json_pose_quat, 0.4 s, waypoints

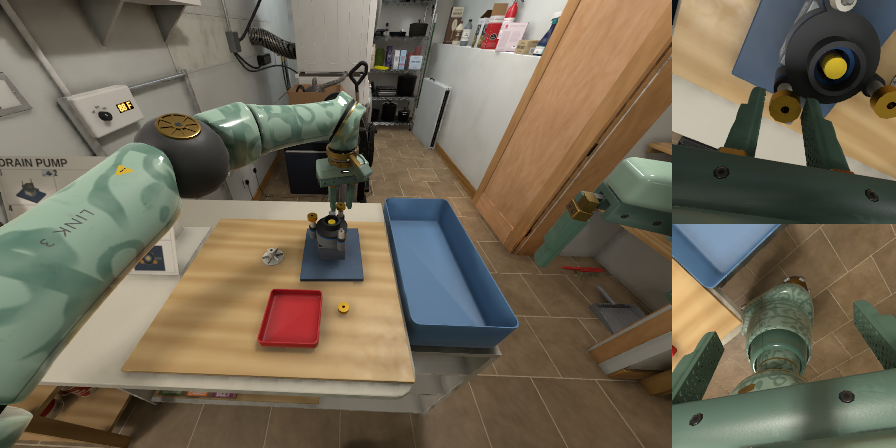R 382 -267 284, 0 0 -100, -32 -95 0, 110. L 642 77 155, 1 1 -100, -42 91 0, 31. Camera 178 14 493, 75 12 -65, 16 -99 0
{"right": {"position": [0.382, -0.267, 0.284], "rotation": [0.002, -0.987, 0.163, 0.003], "gripper": 0.110}, "left": {"position": [0.642, 0.077, 0.155], "rotation": [0.006, -0.214, 0.977, 0.003], "gripper": 0.031}}

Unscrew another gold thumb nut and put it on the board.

{"right": {"position": [0.382, -0.267, 0.285]}, "left": {"position": [0.642, 0.078, 0.155], "rotation": [0.008, -0.196, 0.981, 0.004], "gripper": 0.018}}
